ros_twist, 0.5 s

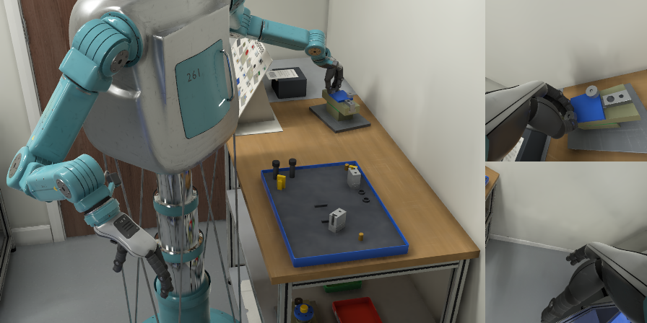R 287 -482 1094, 0 0 -100, 100 0 0, 96, tips 15 -12 123, 21 106 124, 4 106 125. L 143 739 958, -1 0 -100, -15 -99 1, 15, tips 17 -33 124, 25 -63 125, 7 -63 125. Base. Camera 910 -1150 1888, -44 73 -52, 86 51 -1

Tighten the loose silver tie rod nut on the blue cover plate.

right_twist: {linear: {x: 0.000, y: 0.000, z: 0.000}, angular: {x: 0.00, y: 0.00, z: 0.00}}
right_gripper: {position: 0.096}
right_thumb: {thumb_x: 0.000, thumb_y: 0.000, thumb_z: 0.000}
right_index: {index_x: 0.000, index_y: 0.000, index_z: 0.000}
right_middle: {middle_x: 0.000, middle_y: 0.000, middle_z: 0.000}
left_twist: {linear: {x: 0.000, y: 0.000, z: -0.002}, angular: {x: 0.00, y: 0.00, z: -1.15}}
left_gripper: {position: 0.001}
left_thumb: {thumb_x: -0.006, thumb_y: 0.031, thumb_z: 0.019}
left_index: {index_x: 0.003, index_y: -0.017, index_z: 0.008}
left_middle: {middle_x: 0.000, middle_y: -0.018, middle_z: 0.007}
cmd_vel: {linear: {x: 0.000, y: 0.000}, angular: {z: 0.000}}
